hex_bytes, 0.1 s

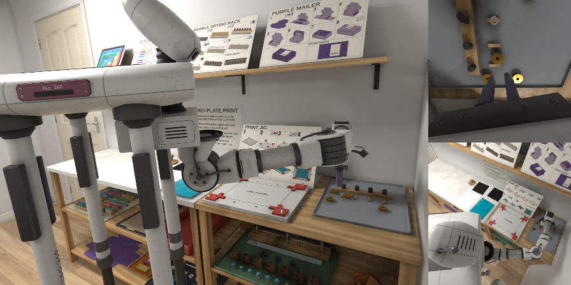R 487 455 1039, -1 100 0, -33 0 -94, 22. Base. Camera 1326, -2 23 97, 100 7 0

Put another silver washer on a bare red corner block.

9368158097F780D894CDC800800800
